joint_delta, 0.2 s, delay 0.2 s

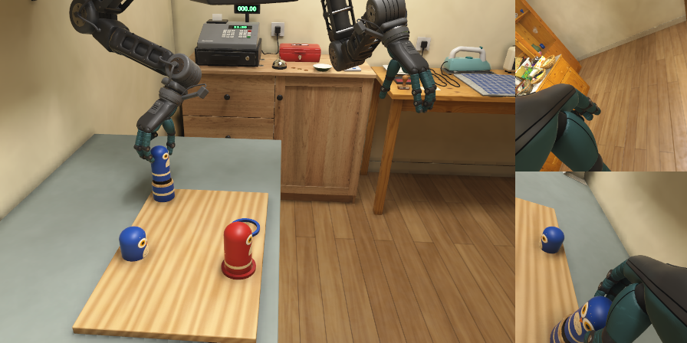R joints -54 29 -7 136 -25 -88 107, 168 -362 950, -1 0 -100, 22 -98 0, 41, tips 15 17 124, 24 74 125, 6 74 125, -10 43 56. L joints 8 13 -22 122 0 -90 25, 490 146 1104, 0 0 -100, -100 0 0, 96, tips 15 12 123, 21 -106 124, 4 -106 125, -13 -107 122. Torso joints 570. Base. Camera 1117 -647 1405, -75 47 -47, 52 85 1

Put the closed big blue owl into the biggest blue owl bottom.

R512493490471493517507485t501514497i499493499m500493498r500500500 B500500500
